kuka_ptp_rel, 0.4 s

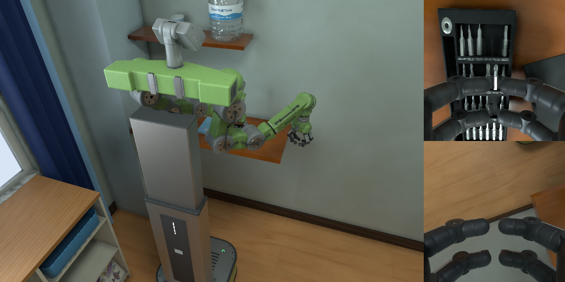R joints 45 -16 79 56 105 165 -10, 369 -486 1079, 0 0 -100, 34 94 0, 8, tips 18 -12 130, 18 12 130, -18 12 131, -18 -11 131. L joints -31 37 23 26 148 103 -79, 570 -98 928, 0 0 -100, 21 -98 0, 8, tips 18 12 130, 18 -12 130, -18 -12 130, -18 12 130. Torso joints 838. Base. Camera -962 -558 2093, 73 31 -61, 36 -93 -4

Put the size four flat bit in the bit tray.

R: PTP_REL {A1 -0.02, A2 -0.26, A3 0.25, A4 0.06, A5 -0.07, A6 0.06, A7 -0.04}
R: GRIP(7.3)
L: PTP_REL {A1 1.44, A2 -6.73, A3 9.70, A4 3.17, A5 -4.23, A6 8.65, A7 -3.08}
L: GRIP(13.4)
L: SET_thumb({thumb_x 0.0, thumb_y 2.9, thumb_z 0.0})
L: SET_index({index_x 0.0, index_y -3.4, index_z 0.1})
L: SET_middle({middle_x 0.0, middle_y -3.6, middle_z 0.0})
L: SET_ring({ring_x 0.0, ring_y 2.9, ring_z 0.1})
